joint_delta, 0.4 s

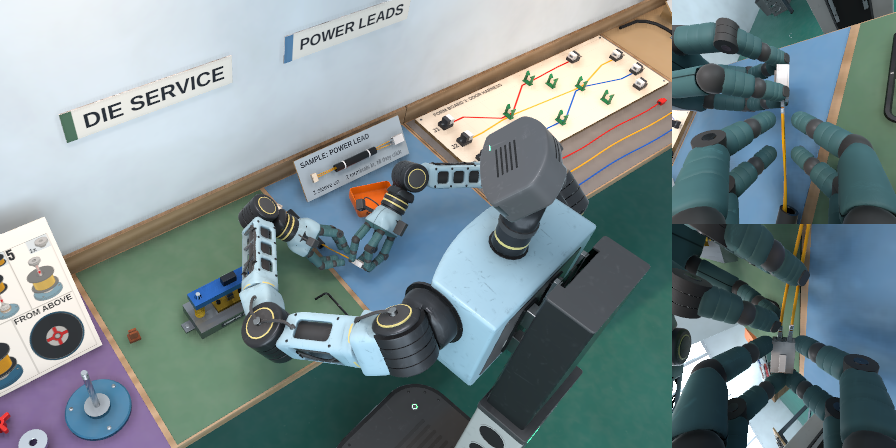R joints 33 47 -54 122 91 -61 147, 338 0 66, -15 77 -61, -16 -63 -76, 16, tips 19 -16 130, 19 16 131, -19 7 130, -19 -4 130. L joints 53 23 -61 73 112 -96 -50, 397 14 51, -62 -57 -53, -17 77 -62, 13, tips 19 14 131, 19 -15 131, -19 -15 131, -19 15 131. Torso joints 646. Base. Camera -175 777 1284, 40 -51 -76, -71 -69 9

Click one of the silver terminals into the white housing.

R500500500500500500500485t500510497i500484494m500486493r500513493 L490496496506493512501501t500501499i500500500m500500500r500500500 B500500500
